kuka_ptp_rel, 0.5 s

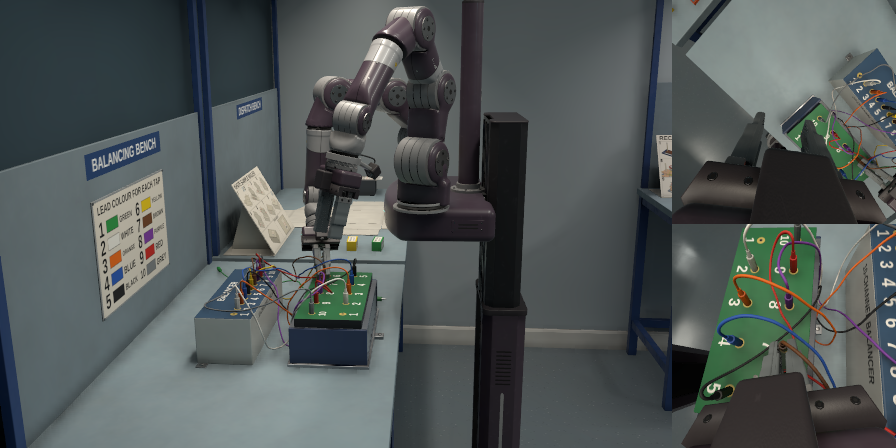R joints -28 38 37 102 -79 -41 3, 303 104 138, -14 65 -75, 97 25 3, 11. L joints 58 -14 35 115 12 31 -33, 245 444 339, 22 14 -97, 58 -82 1, 50. Torso joints 863. Base. Camera 72 1825 696, 11 -96 -24, -99 -11 -2

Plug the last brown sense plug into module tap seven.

R: PTP_REL {A1 -0.04, A2 0.79, A3 0.23, A4 -0.72, A5 0.35, A6 -0.06, A7 -0.42}
R: GRIP(0.0)
L: PTP_REL {A1 -0.06, A2 0.03, A3 -0.07, A4 -0.06, A5 -0.08, A6 0.09, A7 0.13}
